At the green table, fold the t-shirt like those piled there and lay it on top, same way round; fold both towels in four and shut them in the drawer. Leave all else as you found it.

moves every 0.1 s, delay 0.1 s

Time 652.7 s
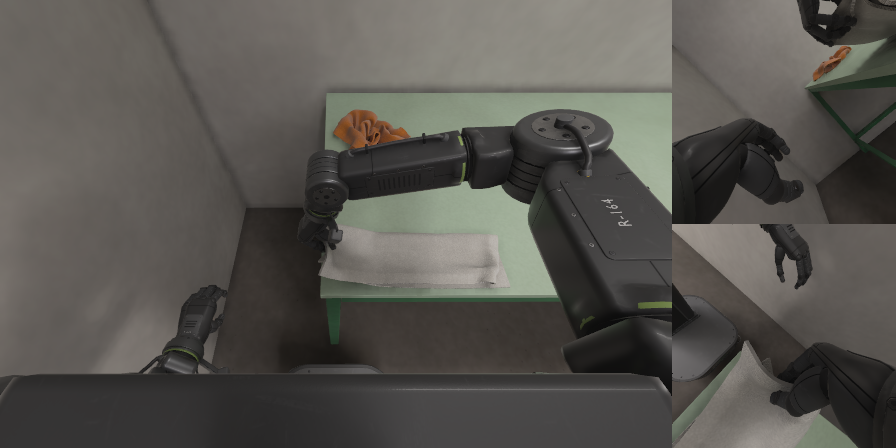C557 R496627317547588499412547502003t513531604i518545606m504549605r489541602l477571592e567558313 L437648291500588547500547412035t513484604i518437605m503437605r490437602l477435592e425595180 E500557

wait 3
Rr500499499
hold
R501497499500500501500 L499500499
R504487499500501503500 L496500498500498500500
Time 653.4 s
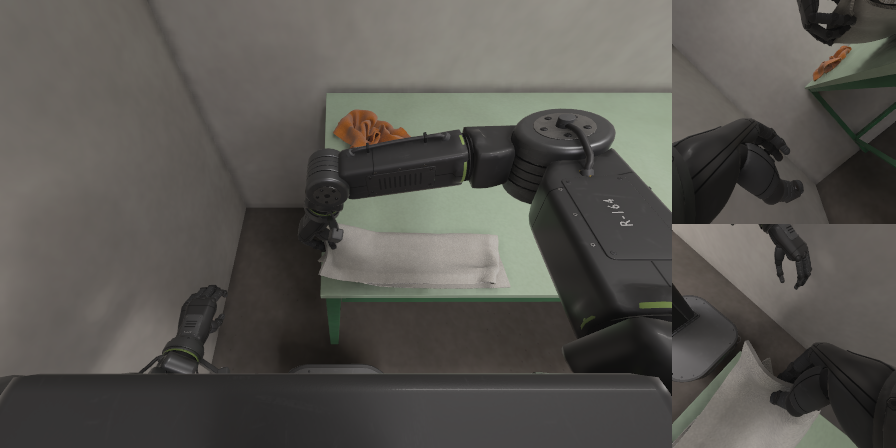C557 R496627317547588499412547502003t513531604i518545606m504549605r489541603l477571592e568558312 L437648291500588547500547412035t513484604i518437605m503437605r490437602l477435592e425595180 E500557

R506477500500501504500 L493501496500497500500
R508470500500501505500 L490501495500496500500
R509467499500500505500e517482497 L489502495499496500500
R509465500500500505500 L488502495499496500500
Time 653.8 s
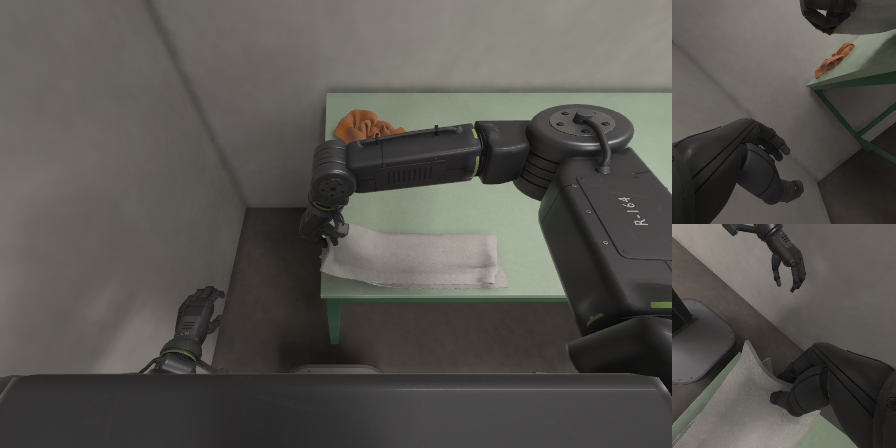C557 R497621317544590498410544503003t513531604i518545606m504549605r489541603l477571592e571556312 L435648290499588547503547412035t513484604i518437605m503437605r490437602l477435592e426595179 E500557

R508464500500500505500 L488502495499496500500
R508464500500501505500 L488502495500495500500
R508464499500501505500 L488502495500495500500
R507464499500501505500 L488502495500495501500
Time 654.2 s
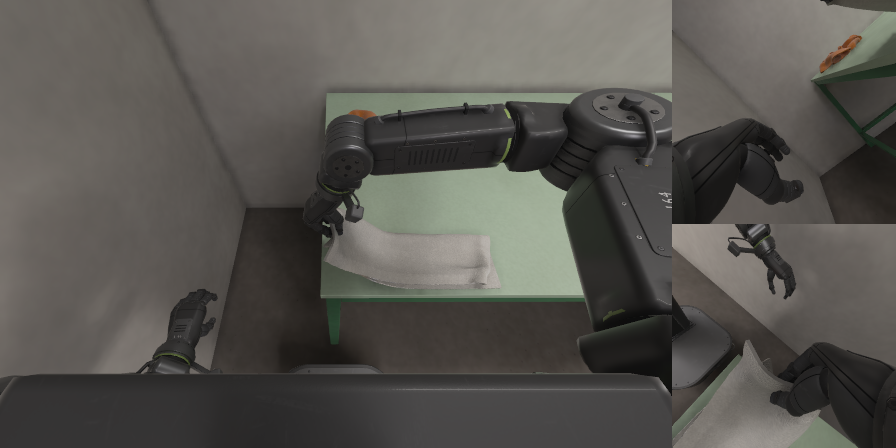C557 R500611318539592498408539503003t513531604i518545606m504549605r489541603l477571592e577550311 L431649289497589546507546412035t513484604i518437605m503437605r490437602l477435592e428595178 E500557

R507464499500500505500 L488502495499495501500
R506464500500500506500e516483493 L488502495499496500500
R506463500500501506500e513478493 L488502494499496500500
R505463499501501506500e513474492 L488502494500496500500
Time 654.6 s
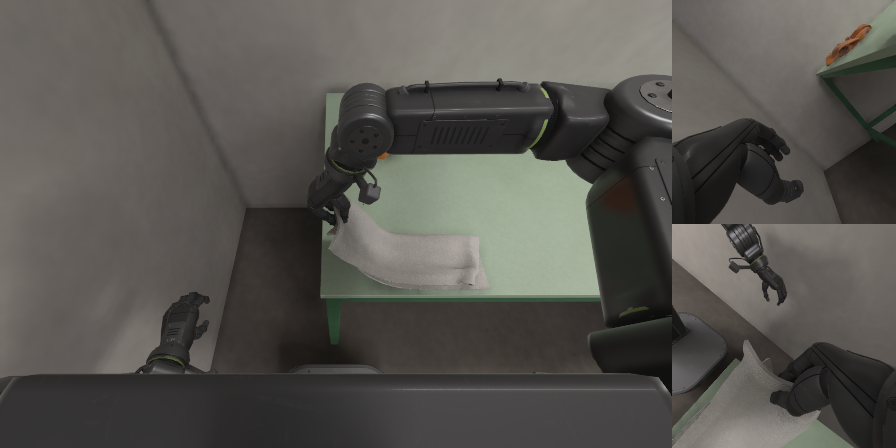C557 R502600318533594498406533504003t513531604i518545606m504549605r489541603l477571592e582546309 L427650287494589545511546412035t513484604i518437605m503437605r490437602l477435592e430594178 E500557

R505462499501501506500e514474491 L487502494500495500500
R505462499501500507500 L487502494500495500500
R505461500500500507500 L487502494499495500500
R505460500500500507500 L487502494499496500500
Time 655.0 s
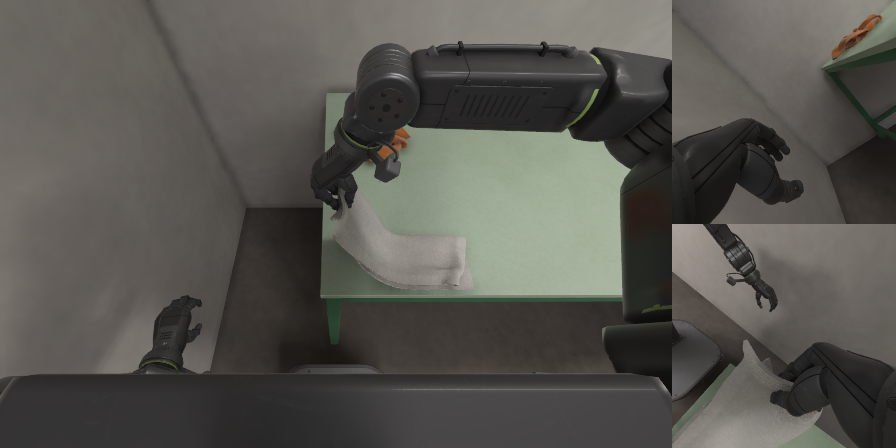C557 R503588318527596499404527505003t513531604i518545606m504549605r489541603l477571592e587538306 L423651286493589545515545412035t513484604i518437605m503437605r490437602l477435592e431594177 E500557

R505460500500501507500 L487503494499496500500
R504460499500501507500m500490495 L486503494500496500500
R504461499500501507500 L486502493500496500500
R503462499500500507500 L487502493500496500500
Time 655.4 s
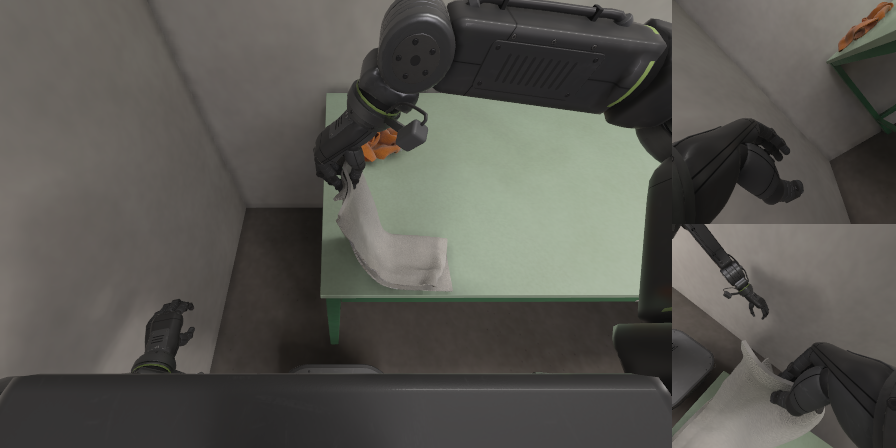C557 R504576318519598499402519505003t513531604i518545606m504549605r489541603l477571592e591535304 L419652284491590544519545413035t513484604i518437605m503437605r490437602l477435592e432593176 E500557

R503463499501500507500 L488502494499495500500
R503464499501501507500e506489493 L488502494499495500500
R503466499500501506500e506489493 L488502494499495500500
R502467499500501506500e505490494 L489502494500496500500
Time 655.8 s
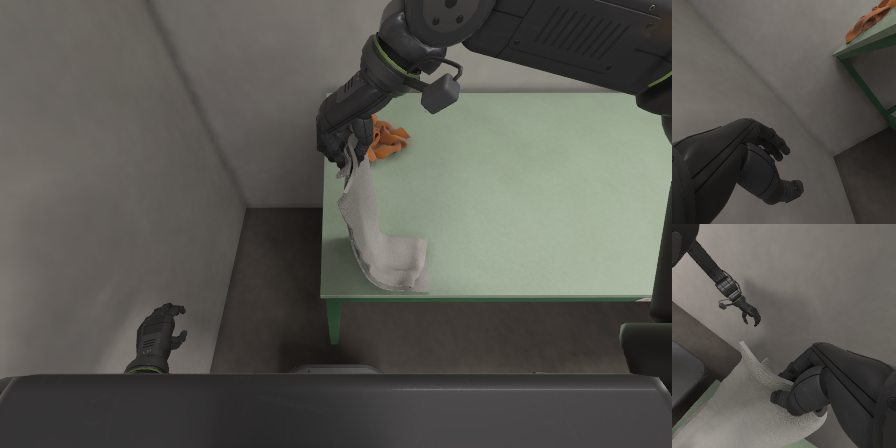C557 R505564318512599499401512506003t513531604i518545606m503550605r489541603l477571592e593532302 L415652282489590543524544413035t513484604i518437605m503437605r490437602l477435592e433593176 E500557

R501468499500501506500e503490495 L489502495500496500500
R500469499501501506500 L490502495
R500469499501501505500 L490501495500497500500
R500470499501500505500 L490501495500496500500
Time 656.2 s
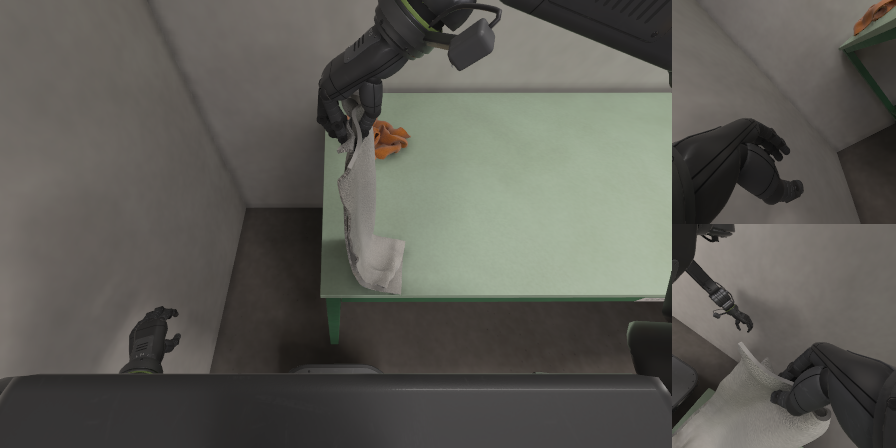C557 R505554319505600499400505507003t513532604i518545606m503550605r489541603l477571592e594529300 L411653281487590542527544414035t513484604i518437605m503437605r490437602l477435592e434593176 E500557

R499471498500500505500e502487494 L490502495499496500500
R499472499500501505500e502483492 L490502495499496500500
R498472499500501506500e502484492 L491502495499496500500
R498473498501501506500 L491501495500496500500
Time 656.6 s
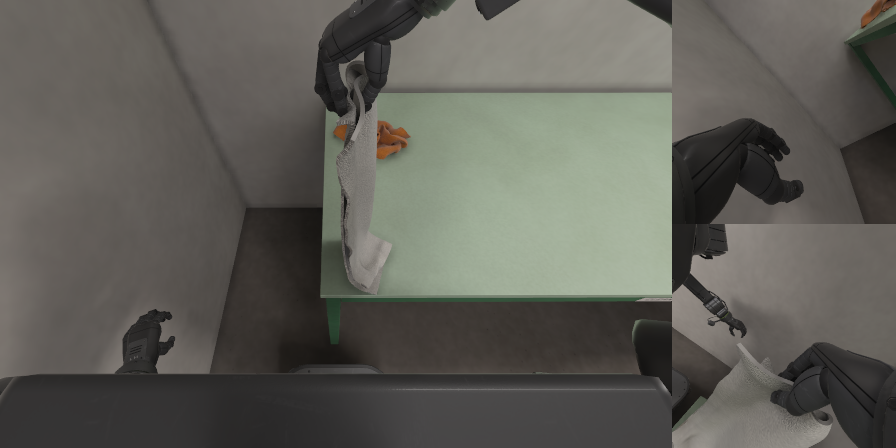C557 R504545319500600500400500508003t513532604i518545606m503550605r489541603l477571592e595525298 L408654280486590541531543415035t513484604i518437605m503437605r490437602l477435592e435593175 E500557

R498473498501501506500 L492501495500496500500
R498474499501501505500 L492501495
R497475499500501505500 L492502496500497500500
R496476499500501505500 L492502496500497500500
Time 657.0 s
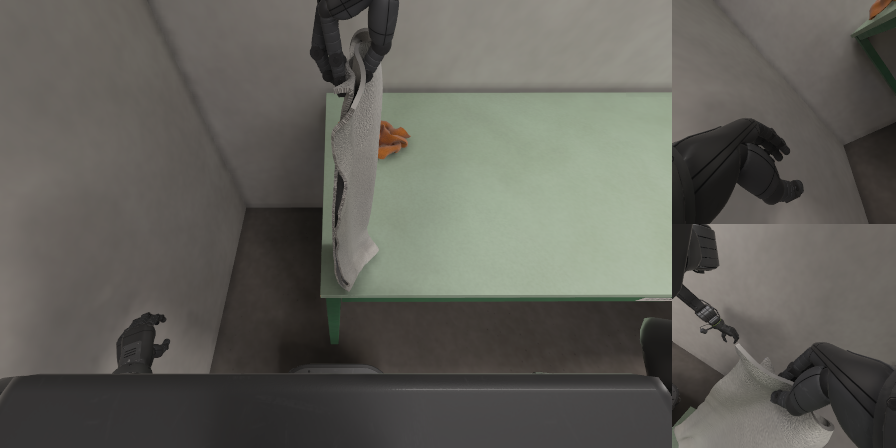C557 R504537319494600500401494509003t513532604i518545606m503550605r489541603l477571592e595522297 L405654278484590540534543416035t513484604i518437605m503437605r490437602l477435592e436593175 E500557

R496477499501500505500 L493502496500496500500
R496478499501500505500 L493501496500496500500
R496480498501500505500 L494501496499496500500
R498486498500501504500
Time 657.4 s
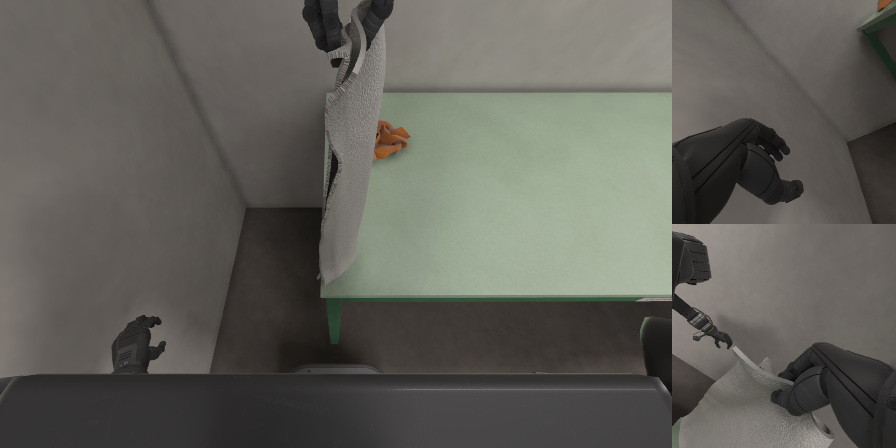C557 R502529319489599501401489509003t513532604i518545606m503550605r489541603l477571592e594520297 L403655277483590539537543418035t513484604i518437605m503437605r490437602l477435592e437594175 E500557

hold
hold
hold
R500499499
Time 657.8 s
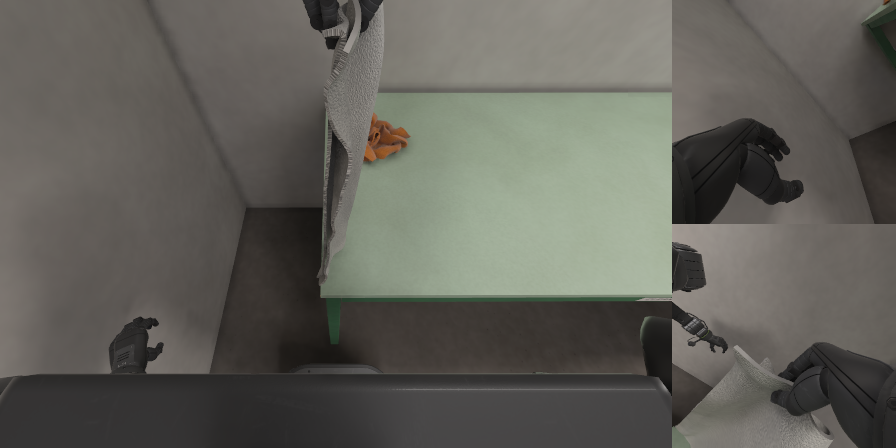C557 R501526318486599501402486510003t513532604i518545606m503550605r489541603l477571592e593519297 L402655277482591538539542418035t513484604i518437605m503437605r490437602l477435592e438594176 E500557

hold
hold
E500493
E500473
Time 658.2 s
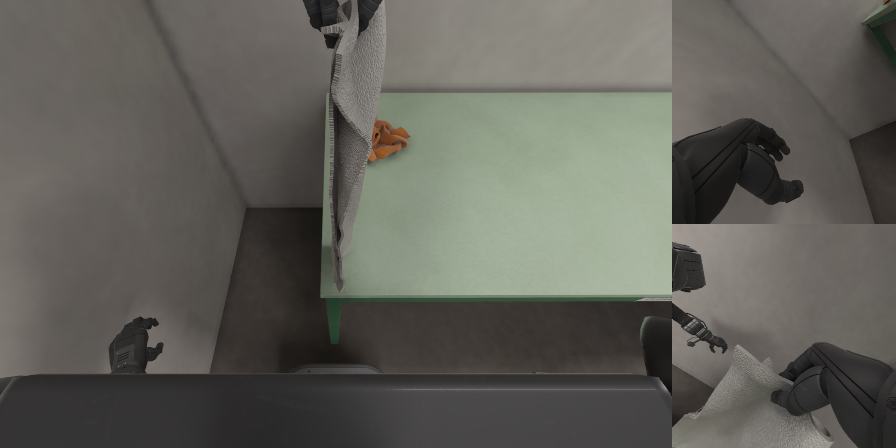C557 R501526318486599501402486510003t513532604i518545606m503550605r489541603l477571592e593519297 L402655277482591538539542418035t513484604i518437605m503437605r490437602l477435592e438594176 E500557

E500451
E500442
E500454
hold
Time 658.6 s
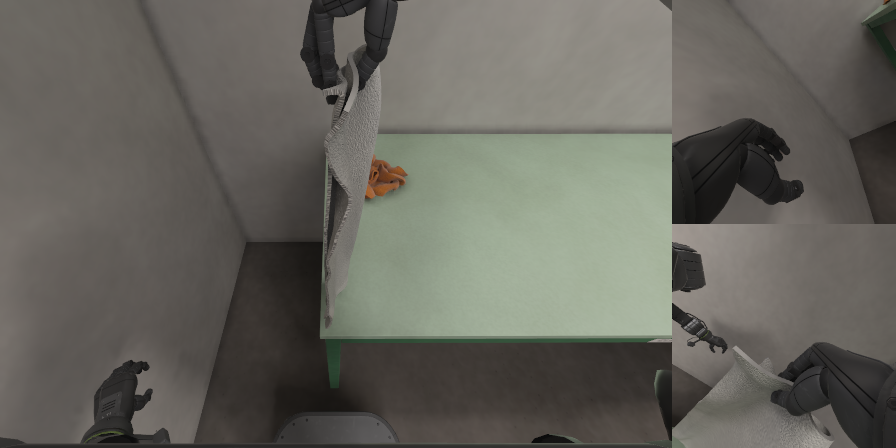C548 R501529316486599501402486510003t513532604i518545606m503550605r489541603l477571592e593522294 L402658274482591538539542418035t513484604i518437605m503437605r490437602l477435592e438597173 E500548

hold
hold
hold
hold
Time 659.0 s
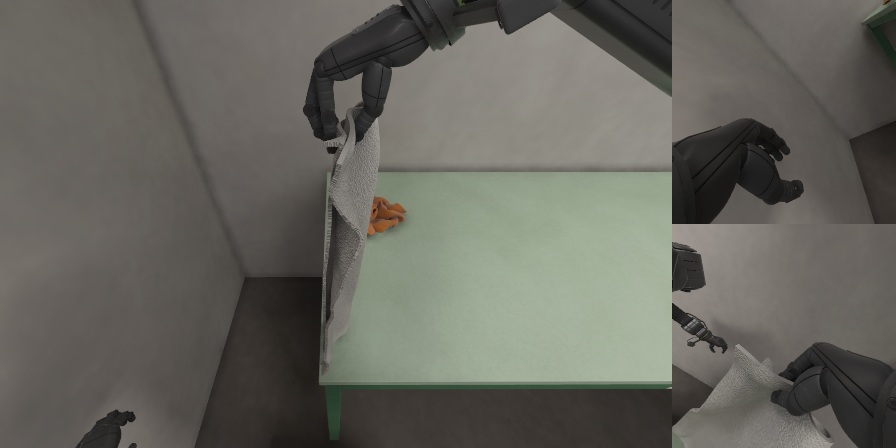C543 R501531315486599501402486510003t513532604i518545606m503550605r489541603l477571592e593524293 L402660273482591538539542418035t513484604i518437605m503437605r490437602l477435592e438599172 E500543

hold
hold
hold
hold
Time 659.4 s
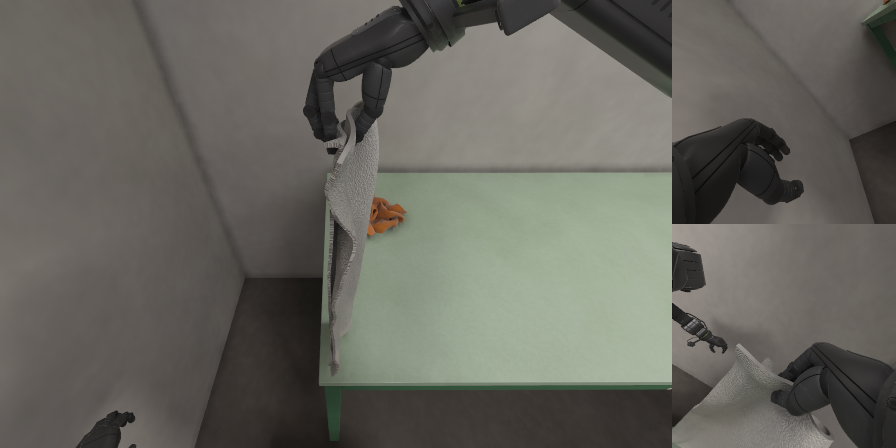C543 R501531315486599501402486510003t513532604i518545606m503550605r489541603l477571592e593524293 L402660273482591538539542418035t513484604i518437605m503437605r490437602l477435592e438599172 E500543

hold
hold
hold
hold
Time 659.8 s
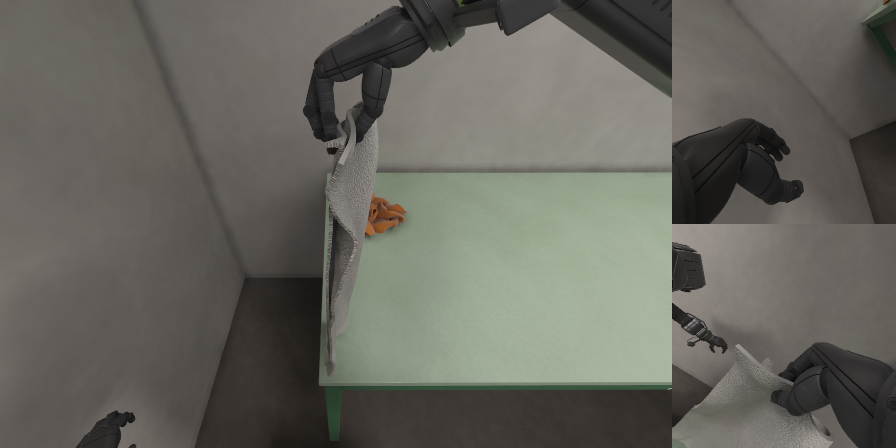C543 R501531315486599501402486510003t513532604i518545606m503550605r489541603l477571592e593524293 L402660273482591538539542418035t513484604i518437605m503437605r490437602l477435592e438599172 E500543

hold
hold
hold
hold
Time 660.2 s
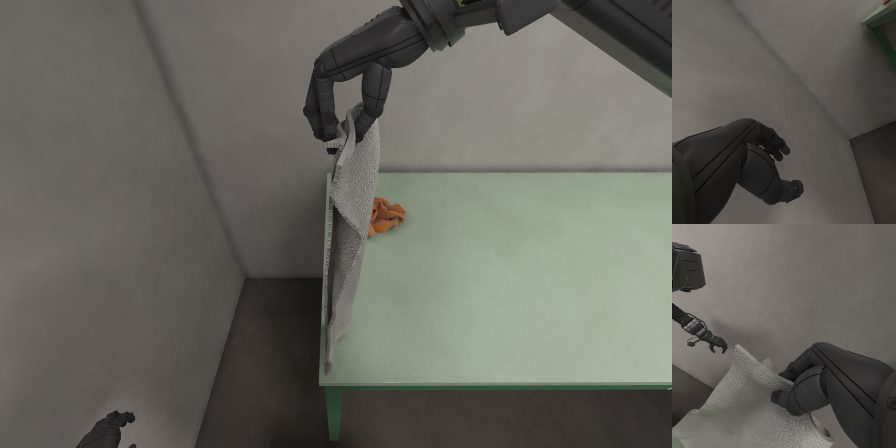C543 R501531315486599501402486510003t513532604i518545606m503550605r489541603l477571592e593524293 L402660273482591538539542418035t513484604i518437605m503437605r490437602l477435592e438599172 E500543

hold
hold
hold
hold
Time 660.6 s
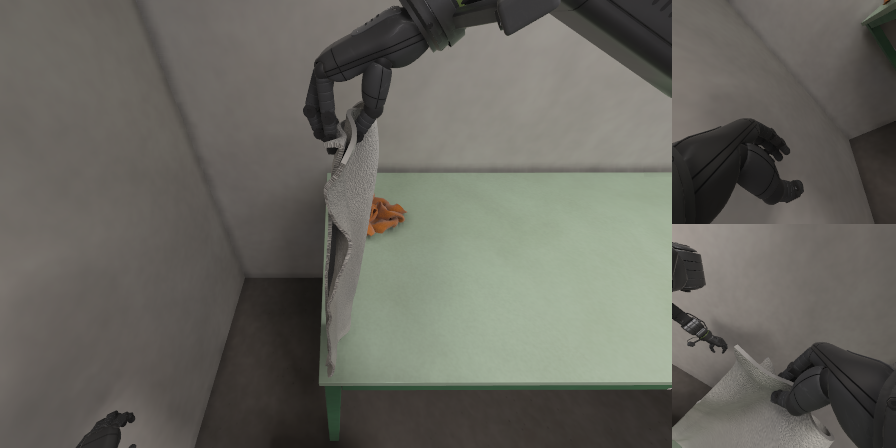C543 R501531315486599501402486510003t513532604i518545606m503550605r489541603l477571592e593524293 L402660273482591538539542418035t513484604i518437605m503437605r490437602l477435592e438599172 E500543

hold
hold
hold
hold
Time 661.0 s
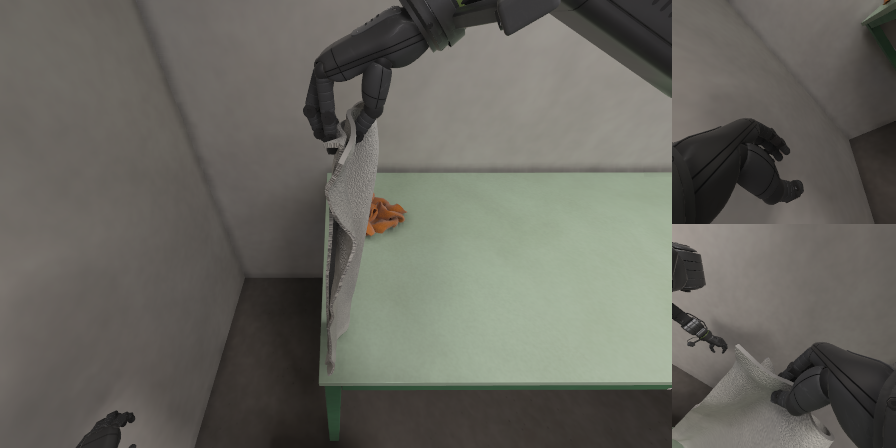C543 R501531315486599501402486510003t513532604i518545606m503550605r489541603l477571592e593524293 L402660273482591538539542418035t513484604i518437605m503437605r490437602l477435592e438599172 E500543

hold
hold
hold
hold
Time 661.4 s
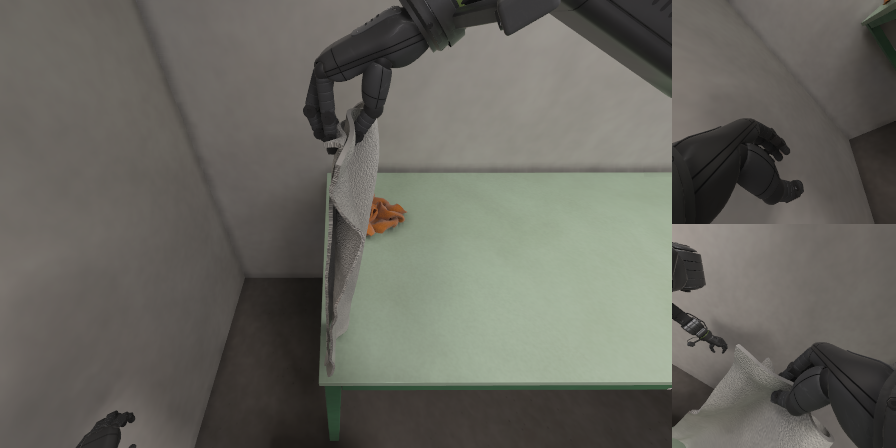C543 R501531315486599501402486510003t513532604i518545606m503550605r489541603l477571592e593524293 L402660273482591538539542418035t513484604i518437605m503437605r490437602l477435592e438599172 E500543

hold
hold
hold
hold
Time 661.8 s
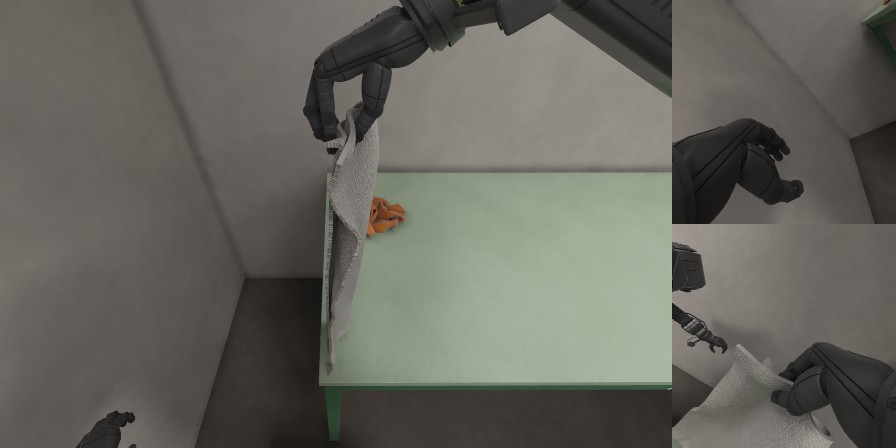C543 R501531315486599501402486510003t513532604i518545606m503550605r489541603l477571592e593524293 L402660273482591538539542418035t513484604i518437605m503437605r490437602l477435592e438599172 E500543

hold
hold
hold
hold
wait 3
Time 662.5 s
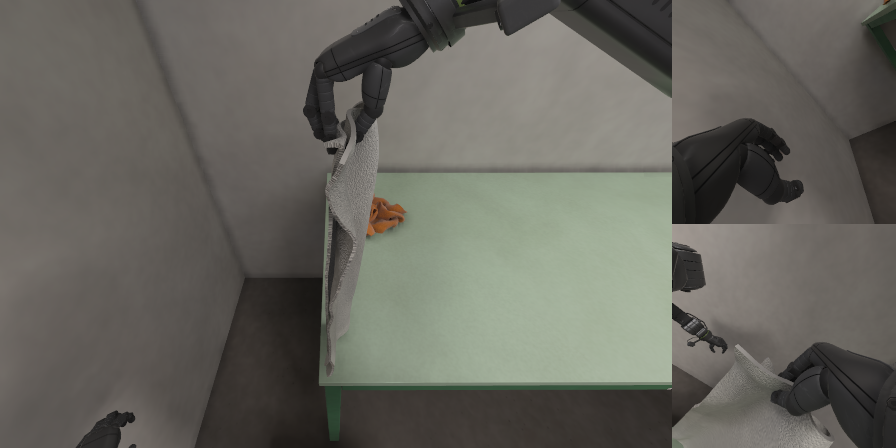C543 R501531315486599501402486510003t513532604i518545606m503550605r489541603l477571592e593524293 L402660273482591538539542418035t513484604i518437605m503437605r490437602l477435592e438599172 E500543

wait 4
B498499500
B491494500
B480487500
L502498496501500501500 B469480500
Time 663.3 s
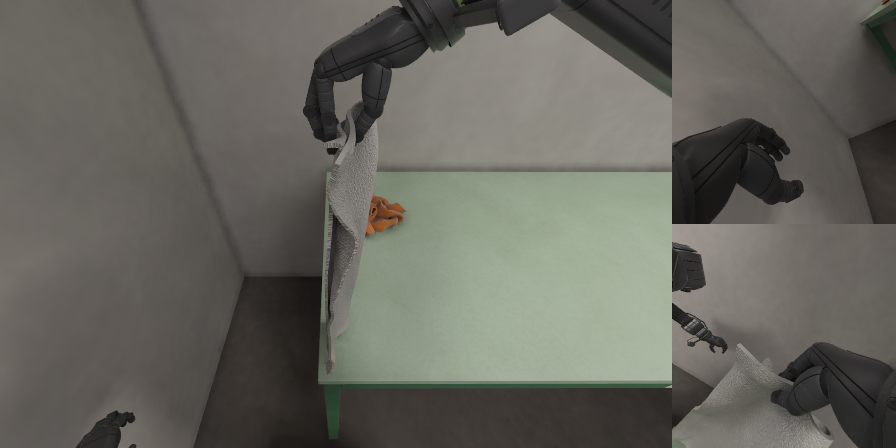C543 R501531315486599500402486510003t513532604i518545606m503550605r489541603l477571592e594524292 L402660272482591538539541418035t513484604i518437605m503437605r490437602l477435592e438599172 E500543

L503497495 B460474500
B453469500
B448466500
B448466500
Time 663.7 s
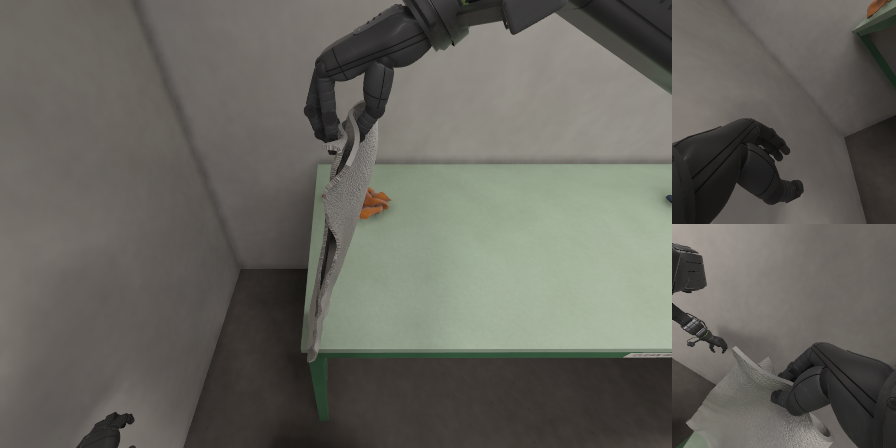C543 R502531314486599501402486510003t513532604i518545606m503550605r489541603l477571592e592524295 L402660273482590538539543418035t513484604i518437605m503437605r490437602l477435592e437599175 E500543

B450468500
B455471500
B463476500
B473482500
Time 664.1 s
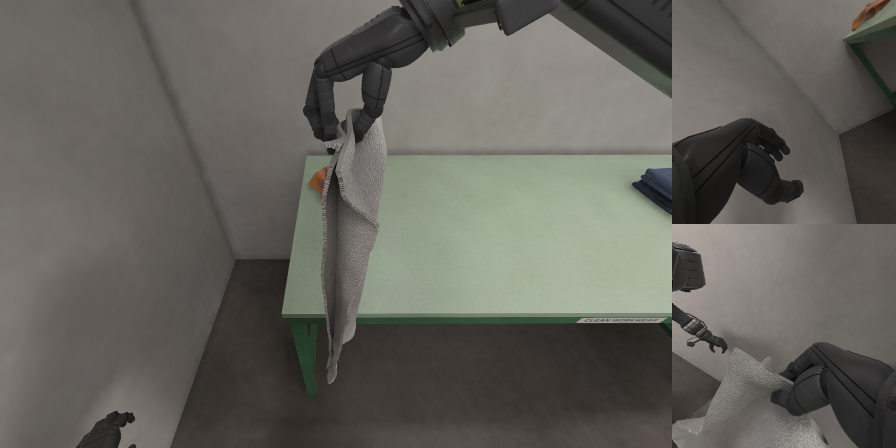C543 R501531315485599501402485510003t513532604i518545606m503550605r489541603l477571592e591524296 L401660273481590539539543418035t513484604i518437605m503437605r490437602l477435592e436599175 E500543

B484490500
B494496500
B500497500
B501493500
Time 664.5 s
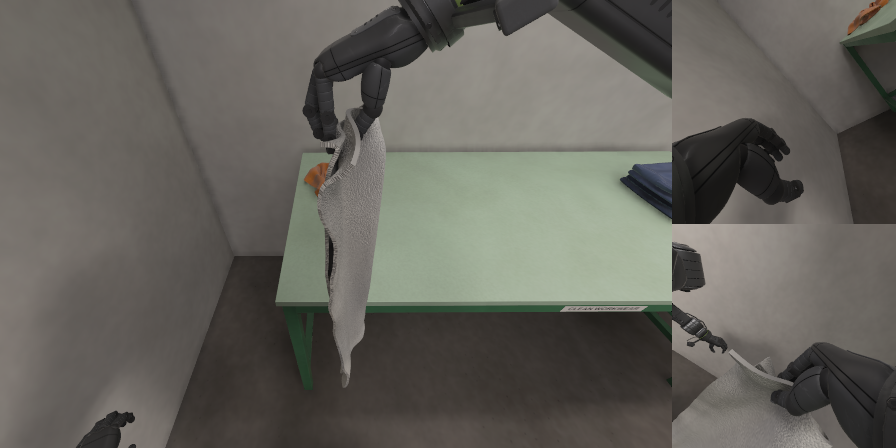C543 R501531315485599501402485510003t513532604i518545606m503550605r489541603l477571592e593524294 L401660274481590539539543418035t513484604i518437605m503437605r490437602l477435592e438599173 E500543

B501488500
B500483500
B500479500
B500474501
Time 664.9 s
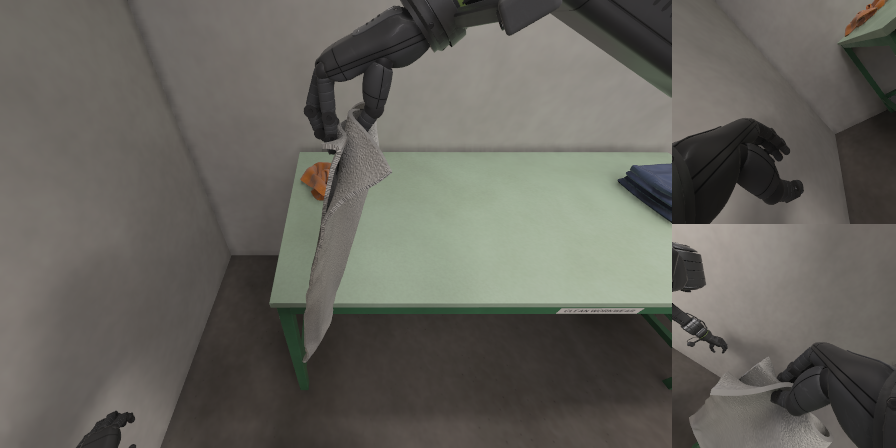C543 R502531315486599501402486510003t513532604i518545606m503550605r489541603l477571592e593524293 L402660273482591538539542418035t513484604i518437605m503437605r490437602l477435592e438599172 E500543

B500470501
B500466500
B500463500
B500459500
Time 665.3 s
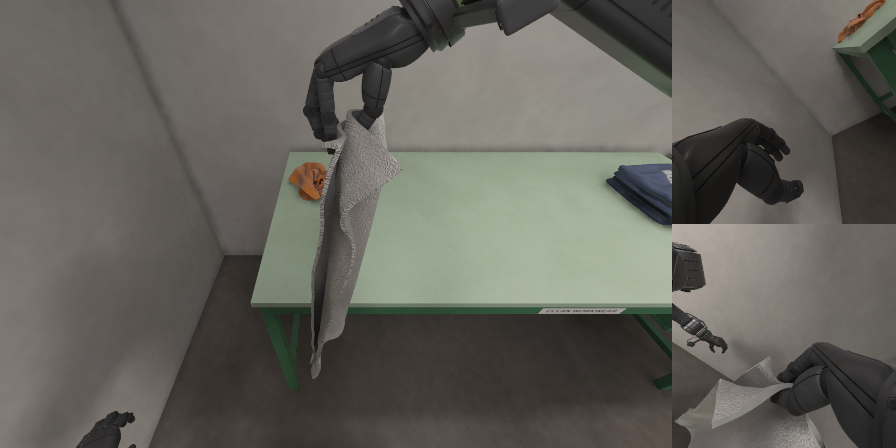C543 R501531315486599501402486510003t513532604i518545606m503550605r489541603l477571592e592524293 L402660273482591538539542418035t513484604i518437605m503437605r490437602l477435592e437599172 E500543

B500455500
B500451500
B500448500
B500445500
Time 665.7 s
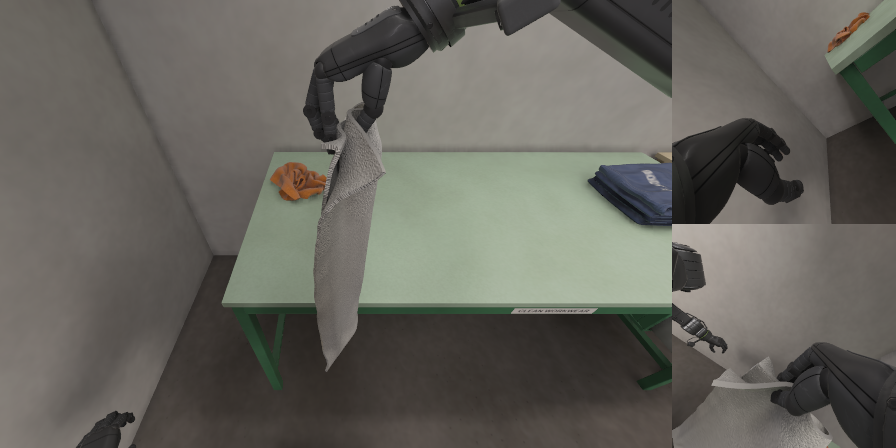C543 R501531315486599501402486510003t513532604i518545606m503550605r489541603l477571592e591524293 L402660273482591538539543418035t513484604i518437605m503437605r490437602l477435592e436599172 E500543

B500443500
B500440501
B500437501
B500434500
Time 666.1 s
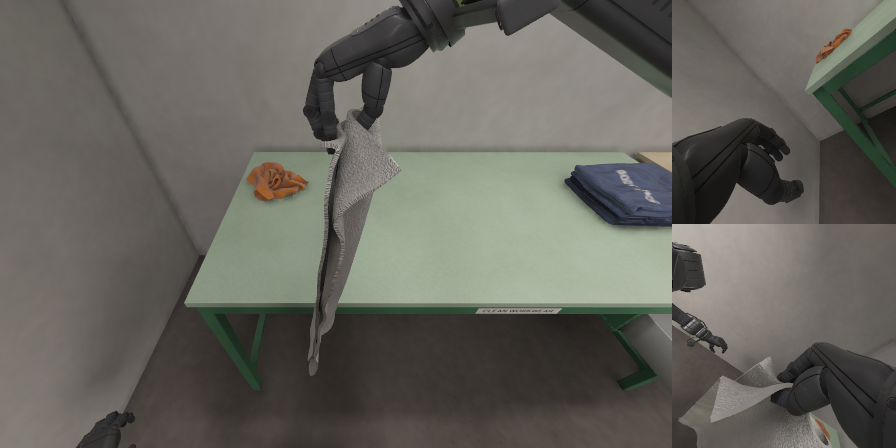C543 R501531315486599501402486510003t513532604i518545606m503550605r489541603l477571592e590524293 L402660273482591538539543418035t513484604i518437605m503437605r490437602l477435592e435599172 E500543

B500432500
B500431500
B500430500
B500428500
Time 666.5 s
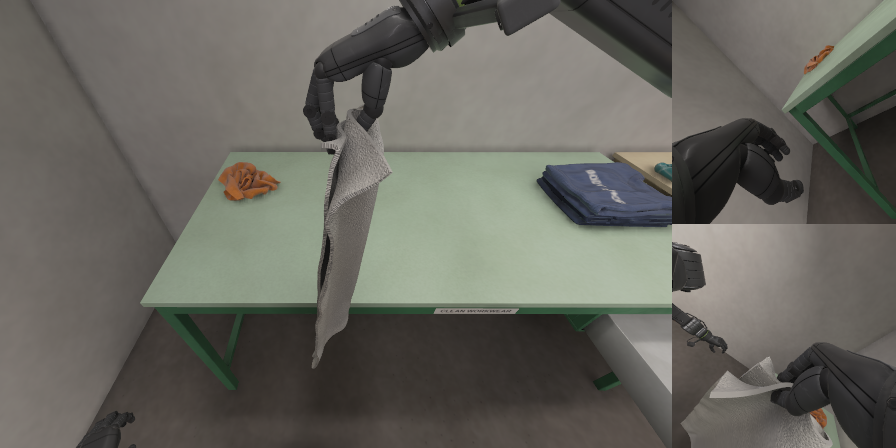C543 R501531315486599501402486510003t513532604i518545606m503550605r489541603l477571592e589524293 L402660273482590538539543418035t513484604i518437605m503437605r490437602l477435592e434599172 E500543

B500427501
B500426501
B500426500
B500426500
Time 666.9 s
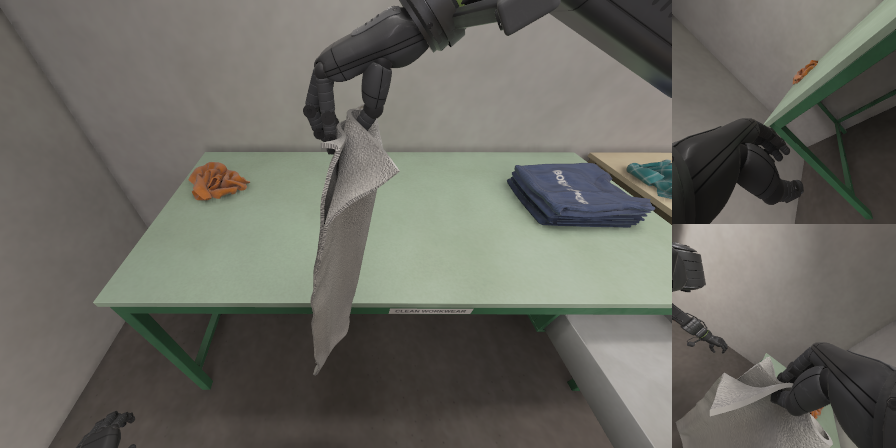C543 R501531315486599501402486510003t513532604i518545606m503550605r489541603l477571592e589524293 L402660273482590538539543418035t513484604i518437605m503437605r490437602l477435592e434599172 E500543

B500426500
B500426500
B500427500
B500428501
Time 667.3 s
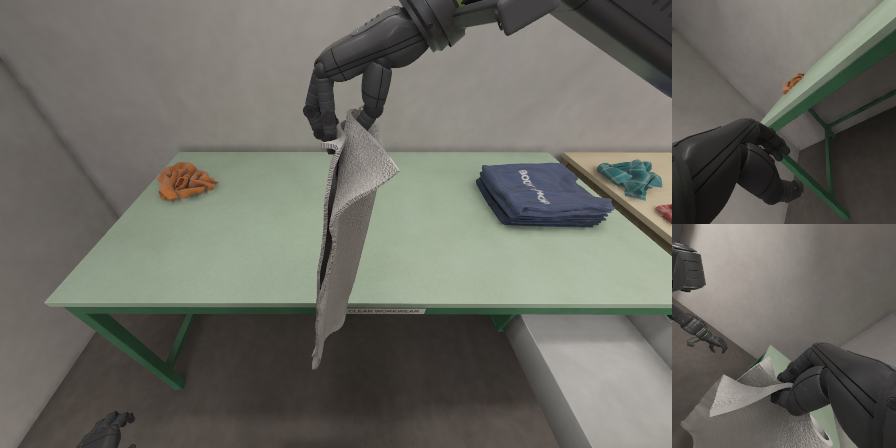C543 R501531315486599501402486510003t513532604i518545606m503550605r489541603l477571592e589524293 L402660273482590538539543418035t513484604i518437605m503437605r490437602l477435592e434599172 E500543

B500429501
B500430500
B500432500
B500434500
